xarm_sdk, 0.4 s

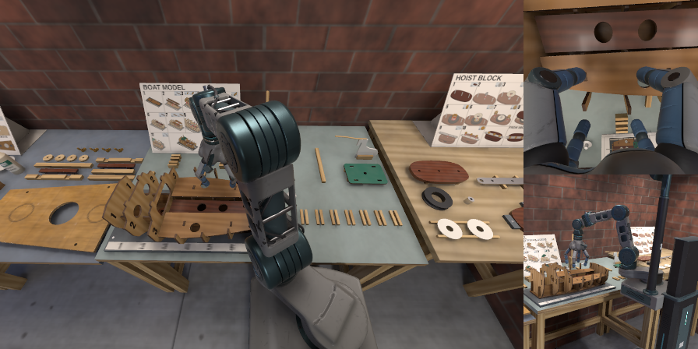R 475 304 99, 1 1 -100, 75 66 1, 105, tips 0 -62 158, 63 0 158, 0 63 158, -64 0 158. Base. Head 0 52. Camera 15 164 665, 62 0 -78, 0 -100 0
arm.set_servo_cartesian([474.8, 304.0, 98.5, 179.3, 0.1, 131.2])
arm.set_gripper_position(557)
arm.move_thumb(0.0, -61.7, 157.9)
arm.move_index(63.0, 0.0, 157.8)
arm.move_middle(0.0, 62.5, 157.9)
arm.move_ring(-63.7, 0.0, 158.0)
base.move(0.0, 0.0, 0.0)
head.move(0.0, 51.5)

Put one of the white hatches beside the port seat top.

arm.set_servo_cartesian([484.9, 221.2, 131.5, 179.1, 0.6, 132.2])
arm.set_gripper_position(375)
arm.move_thumb(0.0, -42.8, 157.8)
arm.move_index(44.6, 0.0, 157.8)
arm.move_middle(0.0, 44.1, 157.9)
arm.move_ring(-45.0, 0.0, 158.0)
